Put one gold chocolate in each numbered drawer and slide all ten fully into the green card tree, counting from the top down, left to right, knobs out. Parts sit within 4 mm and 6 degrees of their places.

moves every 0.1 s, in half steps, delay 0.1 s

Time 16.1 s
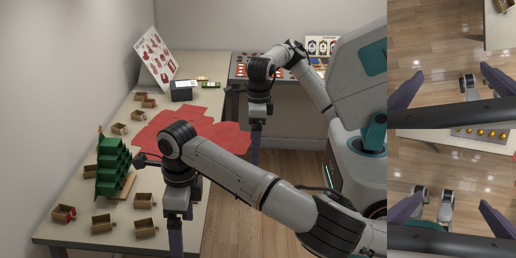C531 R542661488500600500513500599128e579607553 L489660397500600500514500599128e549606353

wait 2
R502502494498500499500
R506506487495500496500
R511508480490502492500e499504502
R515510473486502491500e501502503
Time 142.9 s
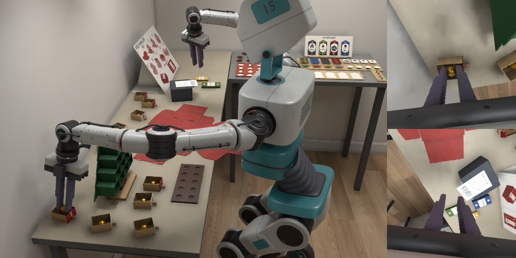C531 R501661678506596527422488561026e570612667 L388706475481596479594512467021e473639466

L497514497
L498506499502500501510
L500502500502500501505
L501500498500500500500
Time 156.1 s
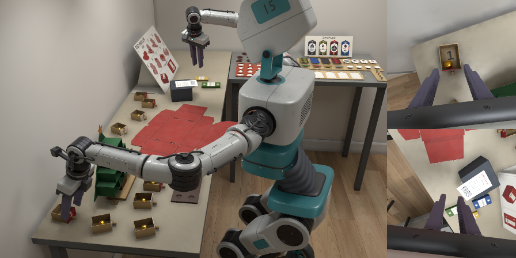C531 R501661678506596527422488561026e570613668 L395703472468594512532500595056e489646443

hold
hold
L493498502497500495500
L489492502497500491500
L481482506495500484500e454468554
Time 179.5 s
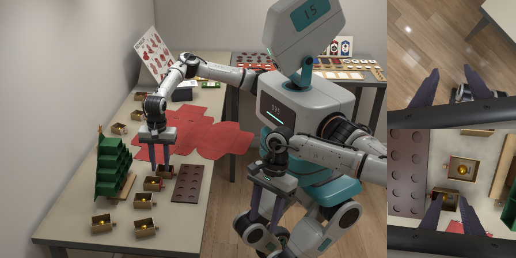C531 R463706527499600500401499514037e490630597 L544695443488598488430500572057e616631412

hold
R500504500500500500497
hold
R500504500500500500496
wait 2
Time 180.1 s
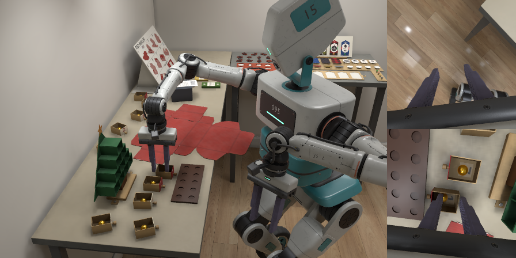C531 R463707527499600500401499514037e490631597 L544695443488598488430500572057e616631412

R500504500500500500497
hold
R501504503500500500497
R499504502
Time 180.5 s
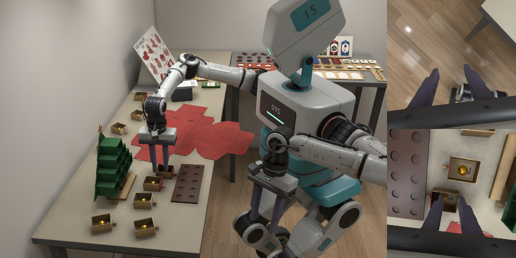C531 R463707527500600500401500514031e490631597 L544695443488598488430500572057e616631412

R499506502502500501497
hold
R502504501501500498497
hold
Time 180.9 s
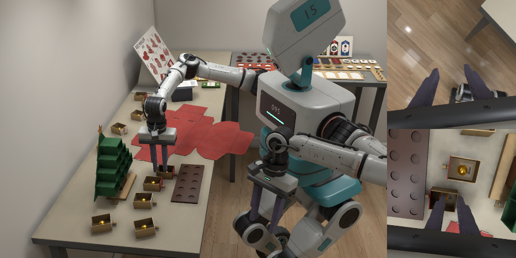C531 R463707527499600500401499514025e490631597 L544695443488598488430500572057e616631412

R502494501
R504482501500500500512
R511464499
R521458501
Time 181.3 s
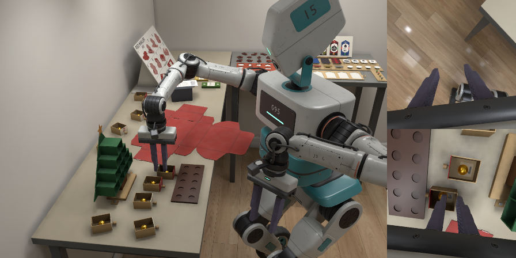C531 R464705527500600500401500514022e490631597 L544695443488598488430500572057e616631412

R523464501
R516474501
R511486499
R504496499
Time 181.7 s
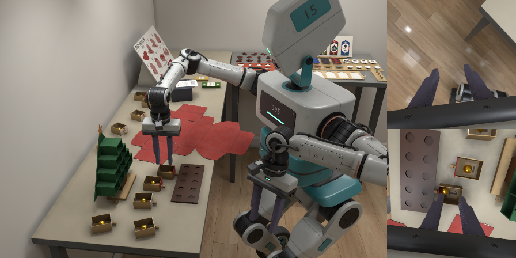C531 R468697527500600500401500514034e491627599 L544695443488598488430500572057e616631412

hold
hold
hold
hold
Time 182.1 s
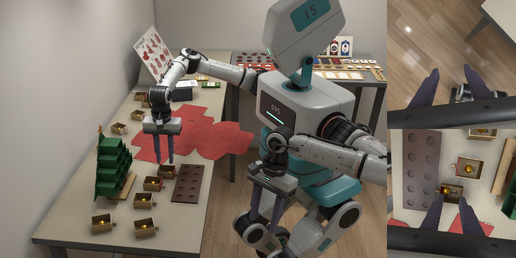C531 R468697527500600500401500514034e491627599 L544695443488598488430500572057e616631412

hold
R494512498
R491524495e499504491
R490530492500502500500
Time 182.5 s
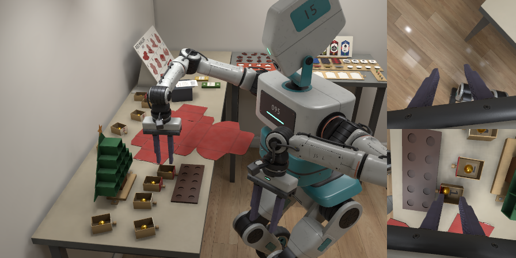C531 R468698527500600500401500514034e491627598 L544695443488598488430500572057e616631412

R490524492500502500513
R494516498
hold
R500500500
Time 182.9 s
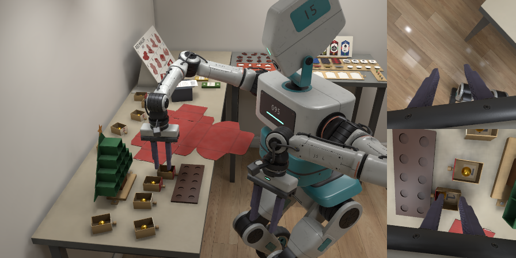C531 R466703526500600500401500514034e490629596 L544695443488598488430500572057e616631412

hold
hold
hold
hold
R500502500
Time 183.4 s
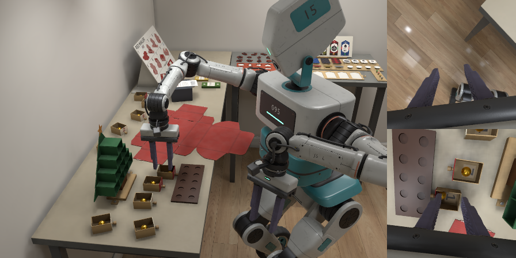C531 R466703526500600500401500514047e490629596 L544695443488598488430500572057e616631412

R500508500
R500516500
R500520500
R500518500
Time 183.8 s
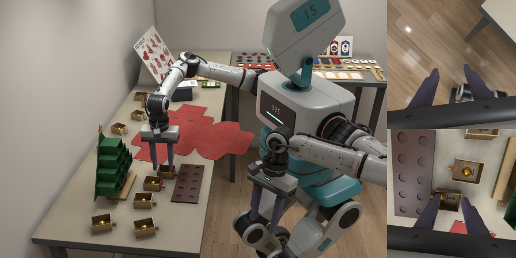C531 R466705526500600500401500514047e490630596 L544695443488598488430500572057e616631412

R500510500
R500504500
R500504500500500500497
hold
hold
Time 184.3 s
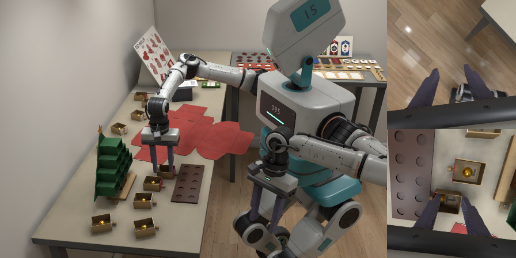C531 R466707526500600500401500515047e490631596 L544695443488598488430500572057e616631412

hold
R500504500500500500497
hold
R500504500500500500497
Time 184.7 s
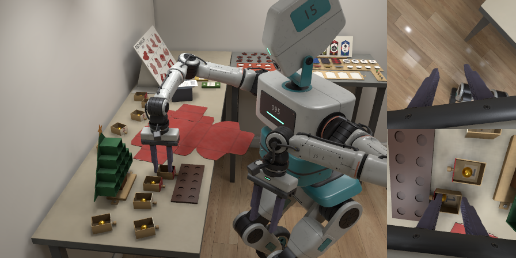C531 R466707526500600500401500514041e490631596 L544695443488598488430500572057e616631412

hold
R500504500500500500497
hold
R499502502500500500497
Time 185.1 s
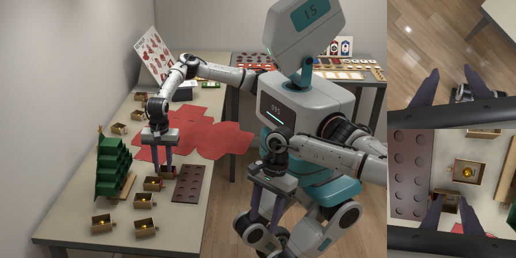C531 R466707526500600500401501514036e490631596 L544695443488598488430500572057e616631412

hold
R500502500502500501497
R502498501
R502496501
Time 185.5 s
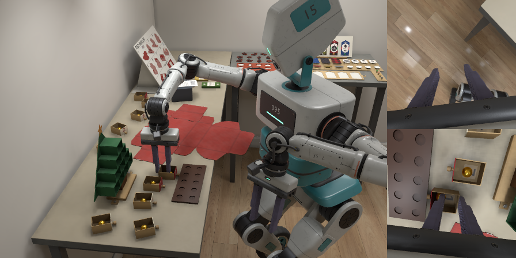C531 R466707526500600500401500514030e490631596 L544695443488598488430500572057e616631412

R503494499
R505496497497500501510
hold
R500500500500500500500
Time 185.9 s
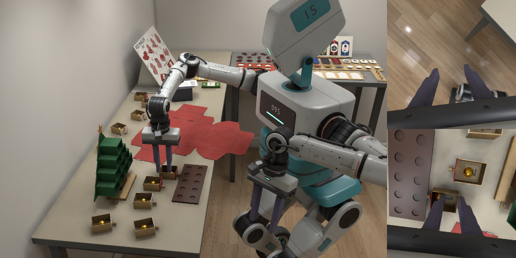C531 R467706526500600499401500514030e490631597 L544695443488598488430500572057e616631412

hold
hold
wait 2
R500504500
R500508500
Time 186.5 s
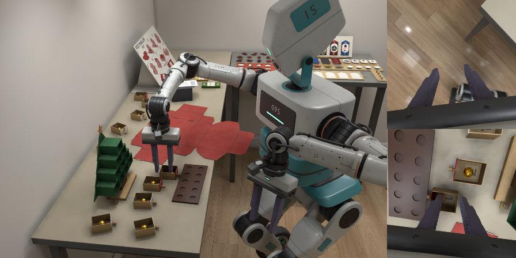C531 R467706526500600500401500514040e490631597 L544695443488598488430500572057e616631412

hold
hold
R500504500500500500497
hold
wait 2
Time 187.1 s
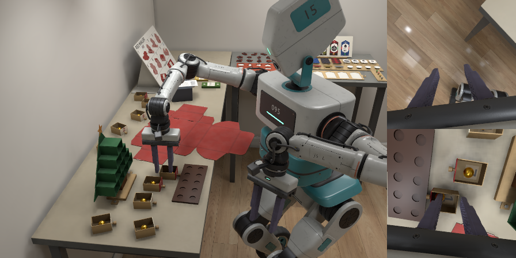C531 R467707526500600500401500514040e490631597 L544695443488598488430500572057e616631412

hold
R500502500500500500497
hold
R502504501500500500497
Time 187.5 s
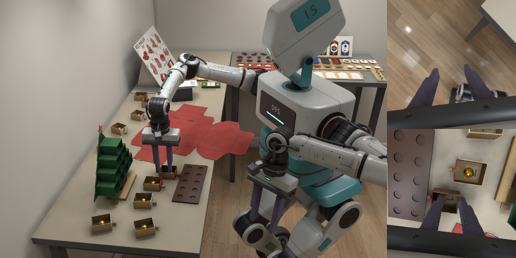C531 R467707525500600500401500514034e490631597 L544695443488598488430500572057e616631412

hold
R500504500500500500497
hold
R500504500502500501497
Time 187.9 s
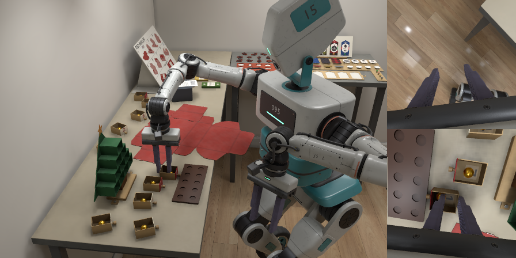C531 R467707525500600499401500514028e490631597 L544695443488598488430500572057e616631412

hold
R499504502500500500497
R499502502
R502492501
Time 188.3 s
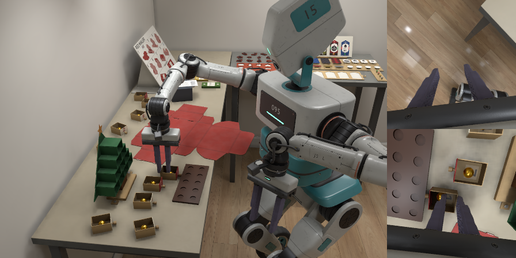C531 R467707526500600500401500514022e490631597 L544695443488598488430500572057e616631412

R502480501500500500512
R510466501
R520458503e509472510
R524462504
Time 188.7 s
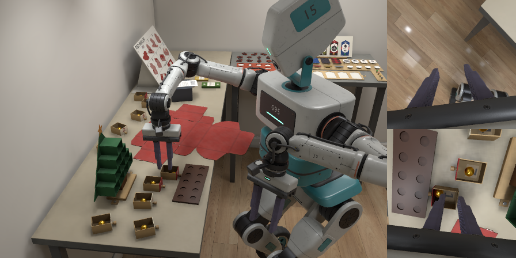C531 R468702526500600499401501514034e490630597 L544695443488598488430500572057e616631412

R520474503
R510488501
hold
hold
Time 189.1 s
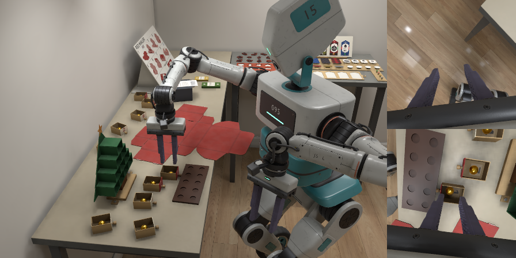C531 R472697526500600499401500514034e492626599 L544695443488598488430500572057e616632412

R500500500
hold
hold
R494510498
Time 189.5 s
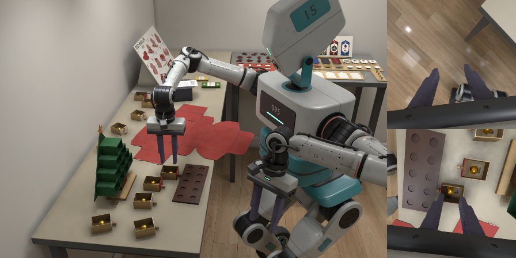C531 R472697526500600499401500514034e492626599 L544695443488598488430500572057e616632412

R487522496
R483528494502500501500
R482528496501500503503
R488518498
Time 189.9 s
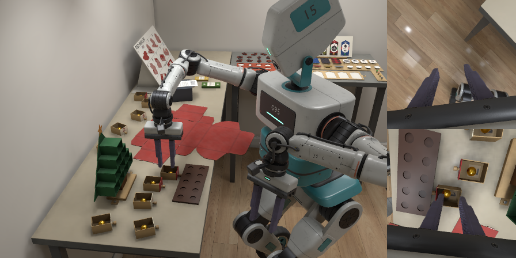C531 R469701525500600500401500514034e491628597 L544695443488598488430500572057e616632412

hold
R500508500
R500516500
R500520500
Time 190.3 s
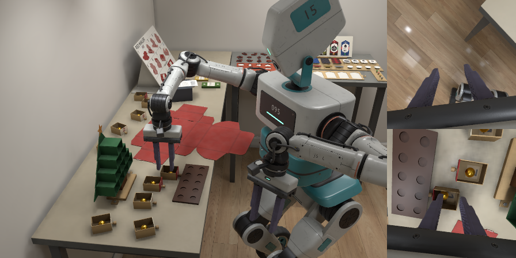C531 R468704525499600500401499514037e490629597 L544695443488598488430500572057e616632412

R500518500
R500512500
hold
R500504500500500500497
hold
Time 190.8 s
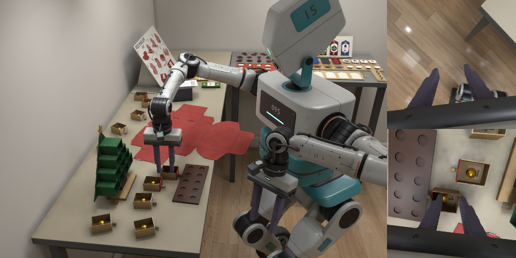C531 R468707525500600500401500514037e490631597 L544695443488598488430500572057e616632412

R500504500500500500496
hold
hold
R502504501500500500497
hold
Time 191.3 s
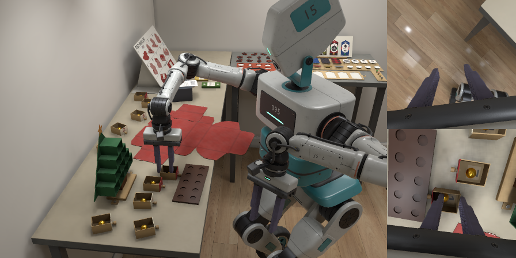C531 R468707525499600500401500514031e490631597 L544695443488598488430500572057e616632412

R502506501500500500497
hold
R502506501501500498497
hold
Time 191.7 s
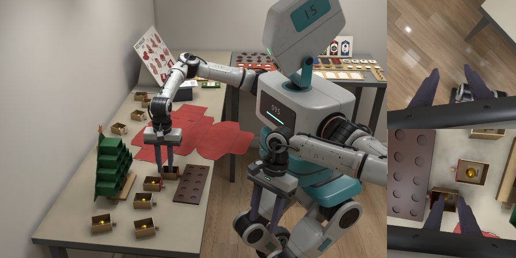C531 R468707525500600500401500514025e490631597 L544695443488598488430500572057e616632412

R500504500502500501497
hold
R502496501500500500500
R502484501500500500511e504486501
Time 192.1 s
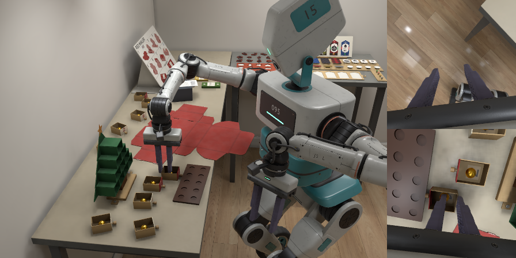C531 R468706525500600500401500514023e490631596 L544695443488598488430500572057e616632412

R508468501e507478504
R519458500e508476507
R523462501498500499500e507480511
R519472500
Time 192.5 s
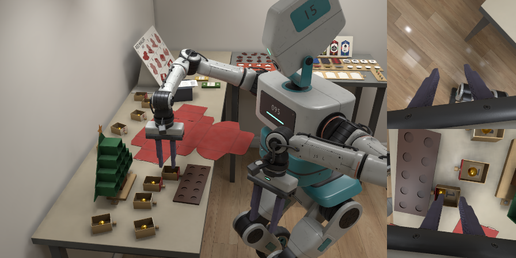C531 R471700525499600500401499514034e491627597 L544695443488598488430500572057e616632412

R513484500
R504494499
hold
hold
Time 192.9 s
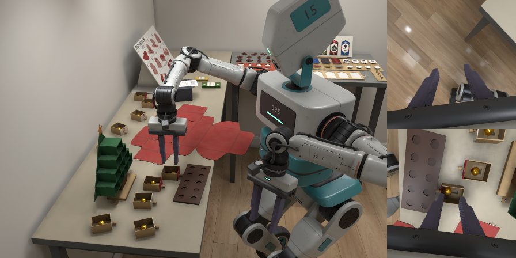C531 R473697526500600499401500514034e492625599 L544695443488598488430500572057e616631412

hold
R494512498
R489524496
R485530495
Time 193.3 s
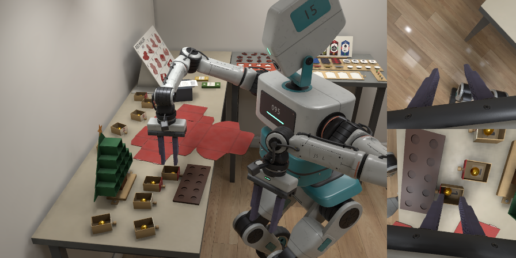C531 R472698525500600499401500515034e492626598 L544695443488598488430500572057e616631412

R484526497502500501507
R492516499
hold
hold
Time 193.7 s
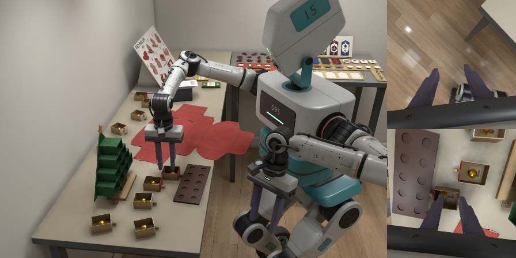C531 R470703525500600500401500515036e491629596 L544695443488598488430500572057e616631412

R500502500
R498508499
R500516500
R500518500
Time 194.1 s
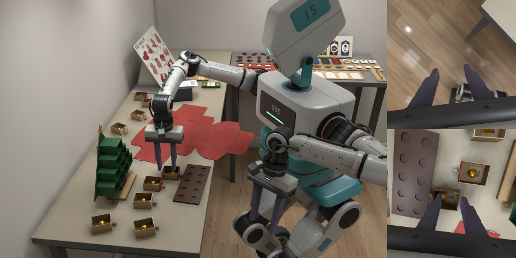C531 R470704525500600500401500515041e490629596 L544695443488598488430500572057e616631412

R500518500
R500510500
R500504500
R497502501
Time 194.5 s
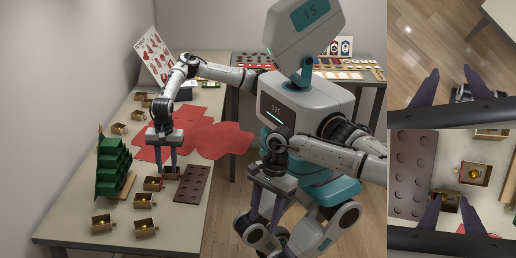C531 R470707525500600500401500515041e490630596 L544695443488598488430500572057e616631412

R496502501500500500497
R496502501
hold
R500502500500500500497
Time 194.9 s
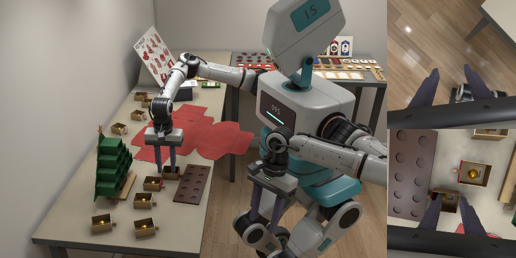C531 R469707525500600500401500515038e490631596 L544695443488598488430500572057e616631412

R500502500
R500502500500500500497
hold
R500502500500500500497
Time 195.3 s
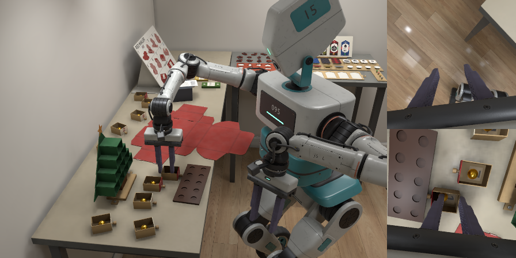C531 R469707525500600500401500515033e490631596 L544695443488598488430500572057e616631412

hold
R500500500
R500498500
R500494500
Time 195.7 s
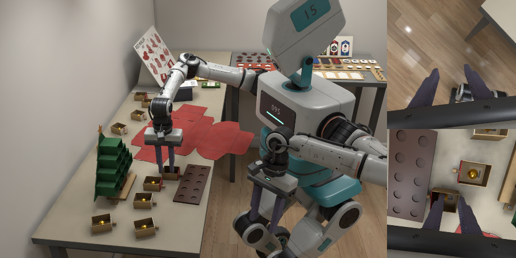C531 R469707525500600500401500515030e490631596 L544695443488598488430500572057e616631412

R500490500
R500484500
R502480501500500500504
R508470501e506478500
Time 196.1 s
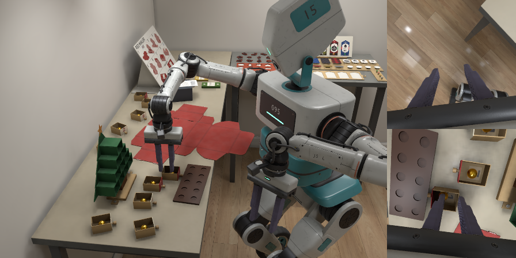C531 R469704525500600500401500515030e490630596 L544695443488598488430500572057e616631412

R516464501
R518470502
R513480504500502500500
R506488502
